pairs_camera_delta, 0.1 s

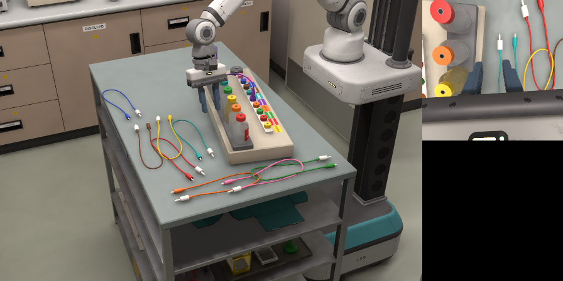R -1 -100 1562, 13 93 35, -93 24 -30, 30. Base. Camera 924, -3 -83 -55

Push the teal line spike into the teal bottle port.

position x=-9 y=+50 z=+13 rotation rx=-10.0 ry=+3.6 rz=-1.4 | base forward=+0 left=+0 turn_left=+0.0
